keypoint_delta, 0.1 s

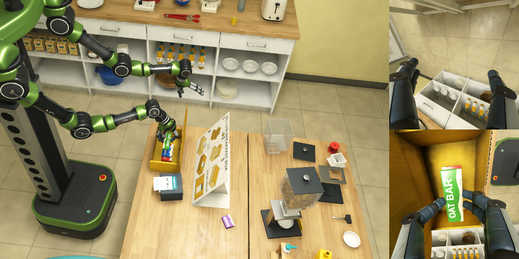R -56 1470 1193, 0 100 0, -100 0 10, 29, tips 0 -24 145, 12 22 147, -12 22 147. L 68 1492 1575, 47 88 8, -87 45 20, 126, tips 0 75 145, 12 -74 147, -12 -74 147. Base. Camera 2395, 5 76 65, 100 -6 0

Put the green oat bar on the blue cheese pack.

R501516500485500501514500498t500514496i500487496m500488497 L500500500 B500500500
